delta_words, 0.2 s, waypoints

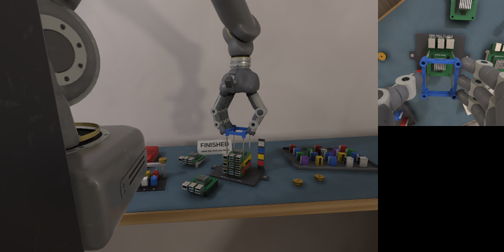R 146 155 632, -2 100 -1, -83 -1 55, 54, tips 0 -41 176, 30 38 178, 0 36 178, -30 39 178. Base. Camera 310, -1 23 97, 100 4 0

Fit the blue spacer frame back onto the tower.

R down 5 close 15t500509499i500495499m500494499r500494499 B500500500
